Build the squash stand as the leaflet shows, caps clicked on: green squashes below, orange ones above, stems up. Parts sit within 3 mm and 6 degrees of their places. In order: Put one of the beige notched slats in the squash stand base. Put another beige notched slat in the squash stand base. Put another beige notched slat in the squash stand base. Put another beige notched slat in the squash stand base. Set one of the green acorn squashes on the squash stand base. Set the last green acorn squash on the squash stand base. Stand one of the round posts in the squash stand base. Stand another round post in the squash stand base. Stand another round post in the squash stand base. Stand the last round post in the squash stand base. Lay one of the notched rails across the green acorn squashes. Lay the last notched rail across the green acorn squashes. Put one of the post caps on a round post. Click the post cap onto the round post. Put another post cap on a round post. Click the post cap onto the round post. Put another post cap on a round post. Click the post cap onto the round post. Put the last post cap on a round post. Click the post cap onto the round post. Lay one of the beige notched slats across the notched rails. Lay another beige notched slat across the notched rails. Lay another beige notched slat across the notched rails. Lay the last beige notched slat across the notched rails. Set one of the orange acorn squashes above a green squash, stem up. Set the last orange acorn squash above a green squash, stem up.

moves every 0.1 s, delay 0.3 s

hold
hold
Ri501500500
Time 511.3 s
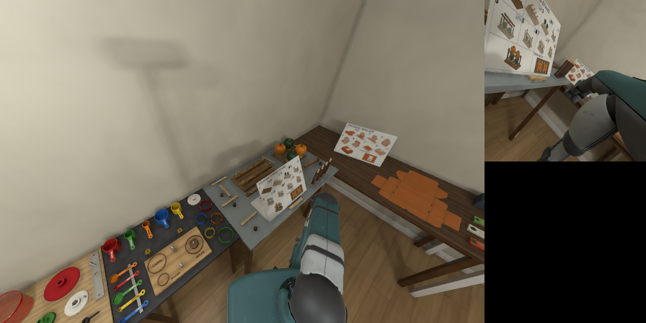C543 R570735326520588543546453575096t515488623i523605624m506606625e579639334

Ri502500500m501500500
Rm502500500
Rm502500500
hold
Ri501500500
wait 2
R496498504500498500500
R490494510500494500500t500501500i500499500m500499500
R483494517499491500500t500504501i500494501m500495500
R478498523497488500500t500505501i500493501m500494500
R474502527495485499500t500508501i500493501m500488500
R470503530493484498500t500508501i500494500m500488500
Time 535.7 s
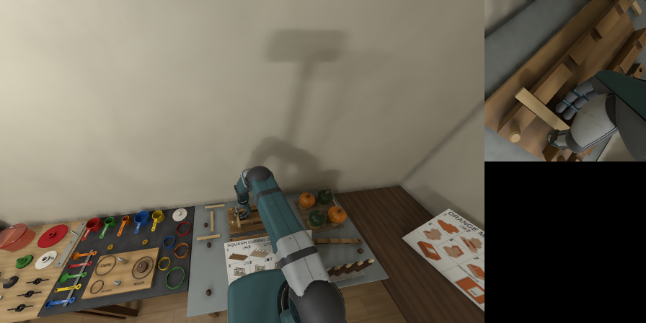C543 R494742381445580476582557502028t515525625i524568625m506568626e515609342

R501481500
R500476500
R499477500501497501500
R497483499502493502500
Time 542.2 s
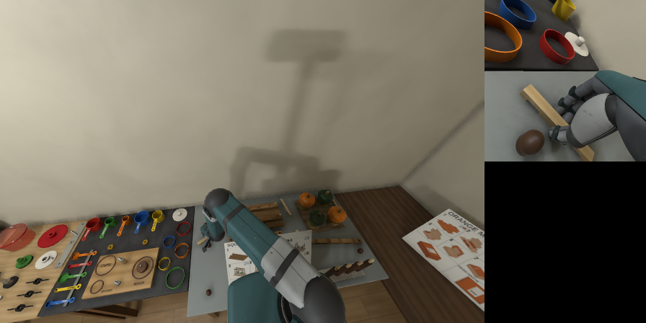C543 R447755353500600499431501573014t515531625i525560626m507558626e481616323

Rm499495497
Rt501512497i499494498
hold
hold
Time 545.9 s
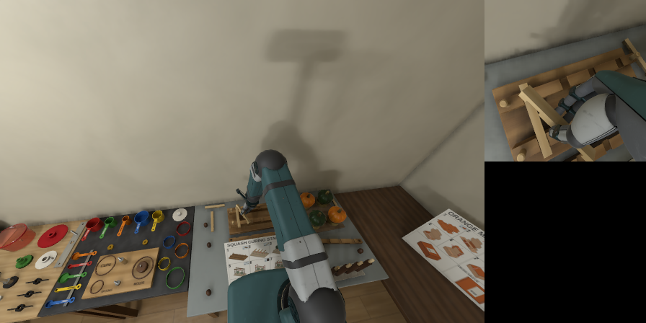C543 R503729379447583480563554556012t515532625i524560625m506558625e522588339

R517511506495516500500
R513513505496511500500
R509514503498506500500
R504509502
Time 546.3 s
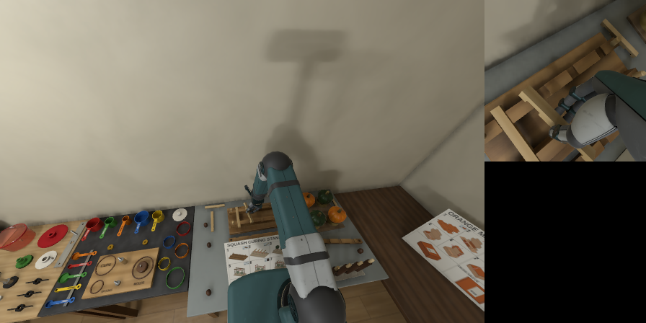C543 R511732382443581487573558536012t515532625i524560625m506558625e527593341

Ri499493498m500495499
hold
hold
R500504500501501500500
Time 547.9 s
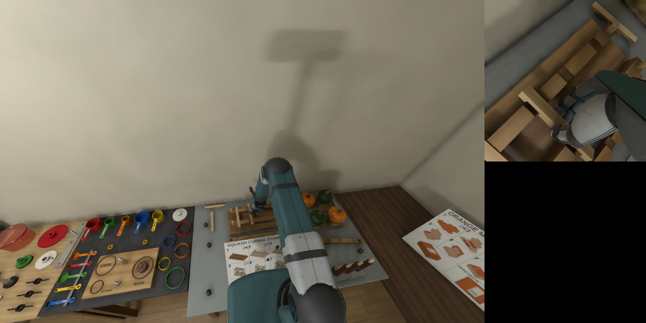C543 R516741384440580493577559522012t515532625i524559626m506558626e530601344

hold
R500501500
R500502500t501509498i499495499m500496498
Rt500503499i500498499m500499499
Rt500499500i500501500m500501500
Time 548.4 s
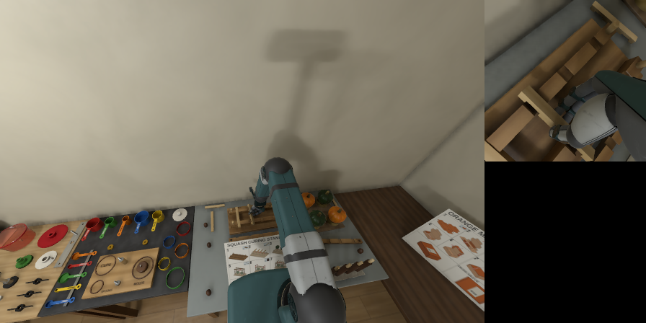C543 R516741384440580493577559522012t515532625i524559626m506558626e530601344

Rt500497500i500504500m500504501
Rt500496500i500506500m500506500
Rt500493500i500508500m500510500
Rt500495499
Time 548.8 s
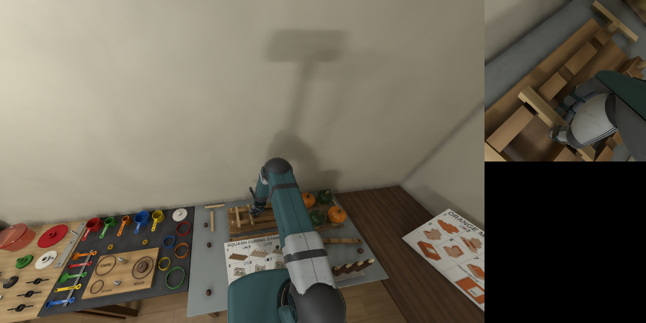C543 R516742384440580493577559522014t515530625i524560626m506558626e530601344

Rt500499500i500503500m500504500
hold
Rm500500499
Rt500501500
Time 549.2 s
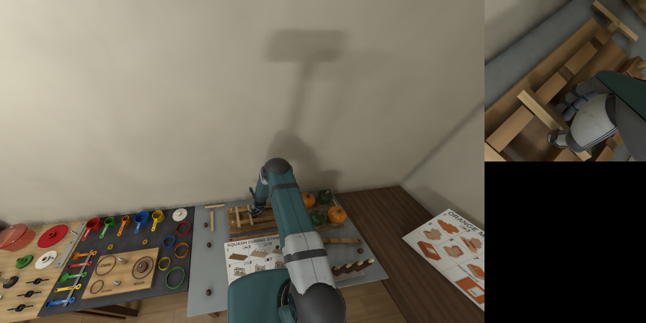C543 R516742384440580493577559522028t515524625i524567626m506567626e530601344

R500499500
R500497500
R498498500500499500500
R496500499
R495501499500499500500
R496501499500499500500
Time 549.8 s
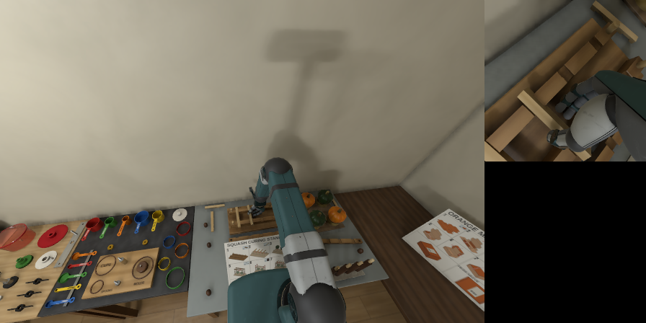C543 R516741384440580493577559522028t515525625i524568626m506568625e530601344

R497501500
R497500500500499500500
R498500500
hold
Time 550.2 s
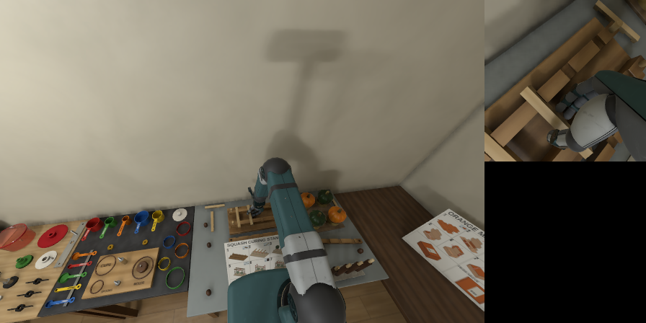C543 R514741383441580492577559523028t515526625i524568626m506568625e528601344

R502500500500501500500
R505499500
R504499500500501500500
hold
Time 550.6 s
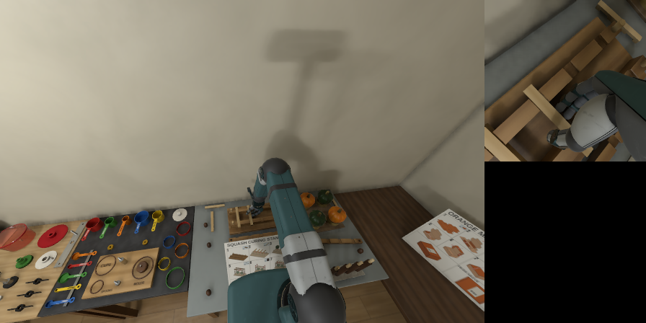C543 R513742384441580492577559524028t515526625i524568626m506568625e528601344

hold
R500495500
R501488500
R501481501
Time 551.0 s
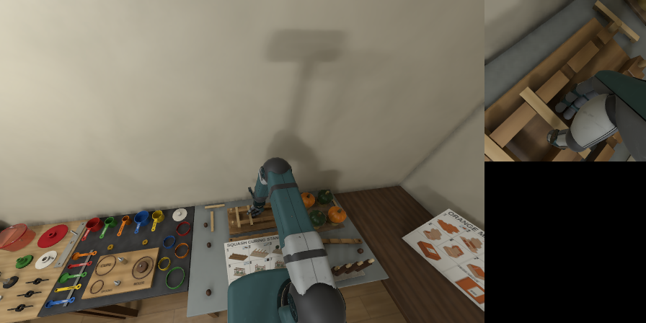C543 R514741384441580492577559523028t515526625i524568626m506568625e529601344

R500475500t500498500i500501500m500501501
R497470501502497500500
R494469502504492500500t500495500i500505500m500505500
R488474503505488500500t500495500i500505500
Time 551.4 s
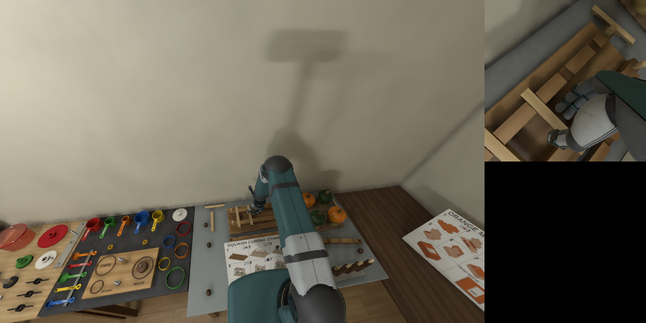C543 R515737384441580493577559523028t515526625i524568626m506568625e529597343

R482481504506485499500
R478489506508483499500t500494500i500506500m500506500
R476495506508482499500t501496500i500504500m500504500
R474500507508482499500t501492500i500508500m500509500
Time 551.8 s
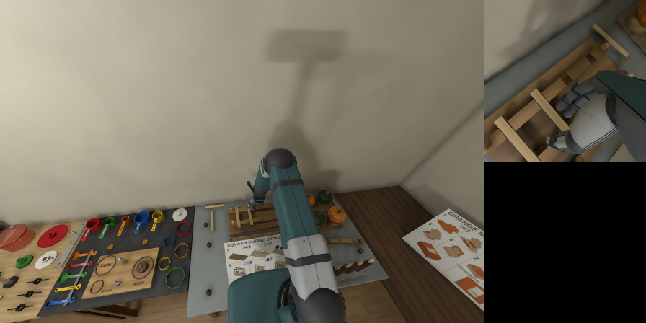C543 R513726384441580492575558531034t515522625i524571626m506571626e528586339

R472503507508483499500t500496500i500503500m500504500
R471506507508483499500t500490500i500510500m500510500
R470508507508483499500t500496500i500504500m500504500
R469510506508483498500t500488500i500512500m500512500
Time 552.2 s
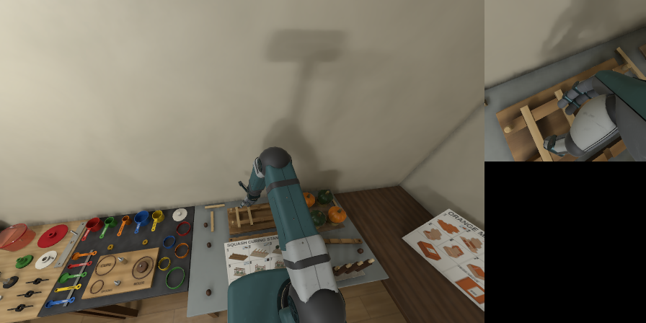C543 R503722387446583485563552557048t515516625i524578626m506578625e523585337

R469512507508483498500t500494500i500506500m500506500
R469513507508483498500t500488500i500512500m500511500
R468514506509483498500
R468515507509483498500t500494499
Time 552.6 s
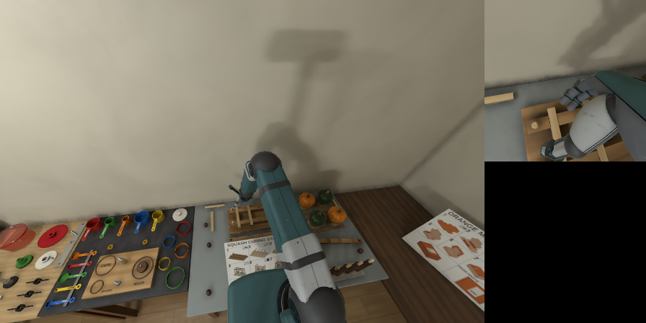C543 R491725390452586482547543577065t515507625i524587626m507587626e516590338

R468516507509484498500
R468516507510484498500m500501500
R469517506510484498500
R469517506510484498500
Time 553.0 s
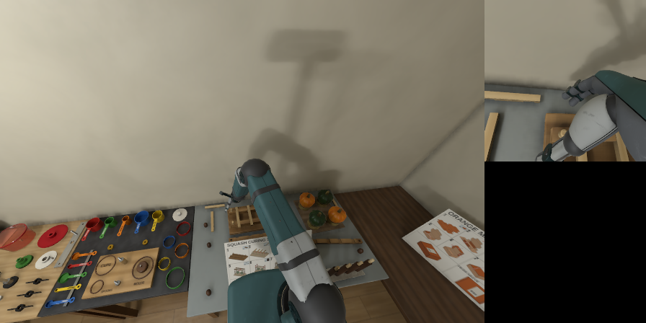C543 R478732393460590481527531591088t515496625i524599626m507598626e509598338

R470517506511485498500
R472517505511485498500
R476516504511486497500
R482514503509489498500
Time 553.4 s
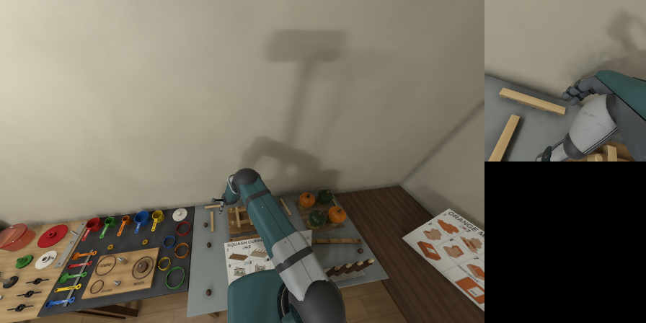C543 R465739396468593485505518598089t515495624i524599626m507598626e503609337

R487511502506493499500
R492506502503496499500
hold
Rm500503499
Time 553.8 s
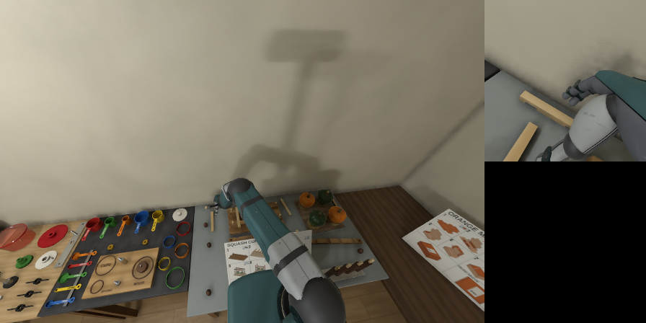C543 R455746399474596493485503599089t515495624i524599626m506598626e498619336

Rm500504498
R497499501499501501500t500494499i499505499m500511498
R496499497498502502500t500493499i499507498m501516498
R495498494498503503500m501517498
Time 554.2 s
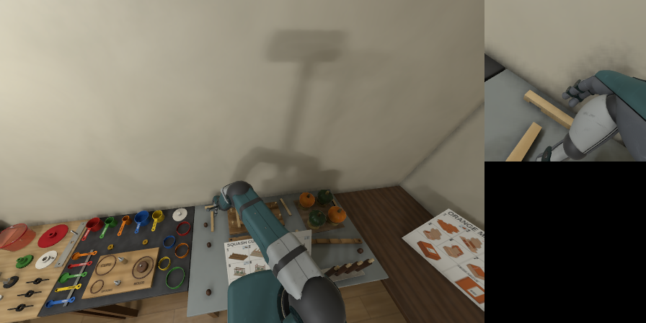C543 R454748399475597495481500598088t515495624i524599626m506596626e498621336

R496499495498503503500m501512498
R498501498m500508498
R499503500m500505499
R499504501m500503499
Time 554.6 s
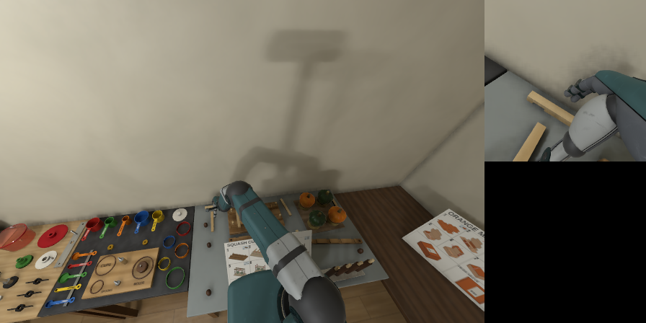C543 R453748397472596495484501599096t515488623i523605624m507609625e497621335

R499507501m500502499
R499509501m500501499
R499510500m499501500
R500509500m499501500
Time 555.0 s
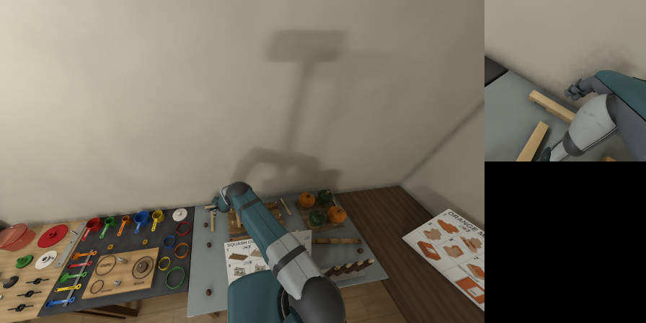C543 R452749397471595495485501599096t515488623i523606624m507610625e497622335

R500508500500500500500m499501500
R500507500m499500500
R500505500m500499500
R500504500
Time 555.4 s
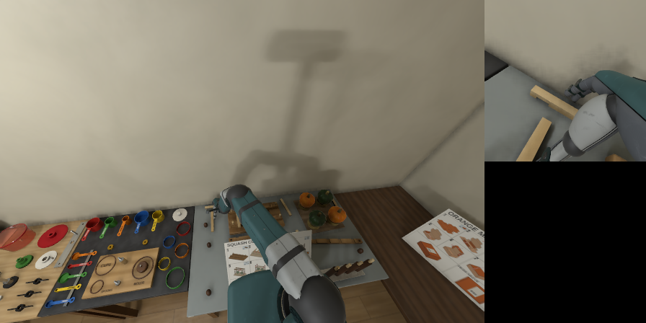C543 R452753397471596494485501599096t515488623i523606624m506609625e497626335

Rm500499500
Rm500499500
Ri500497501m500498500
Rt500504501i500495502m500496501
